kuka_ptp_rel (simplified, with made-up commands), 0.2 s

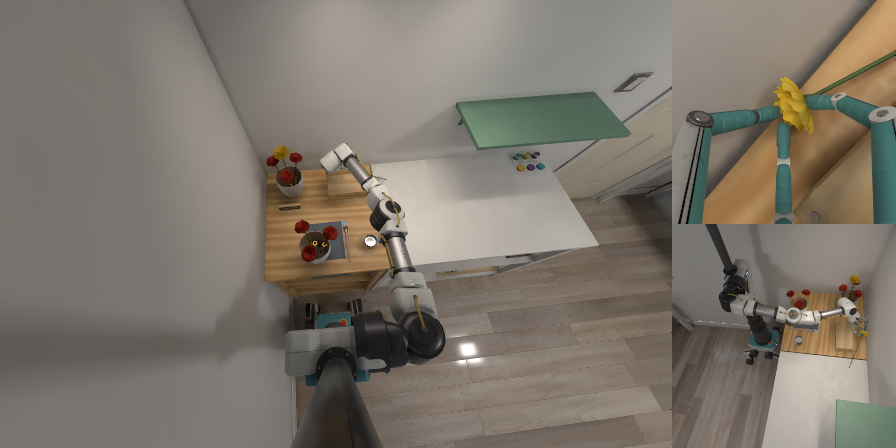R joints 78 6 -73 33 -135 57 23, 888 -62 851, 59 -10 -80, -80 -21 -56, 24, tips 0 -11 199, 29 17 201, -10 5 199. Torso joints 350. Base. Camera 73 -9 1852, 42 -3 -91, -8 -100 0

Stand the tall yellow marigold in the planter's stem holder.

PTP_REL {A1 0.03, A2 0.06, A3 0.00, A4 0.13, A5 0.01, A6 0.09, A7 0.04}
GRIP(9.5)
SET_middle({middle_x 1.0, middle_y 0.4, middle_z -0.2})
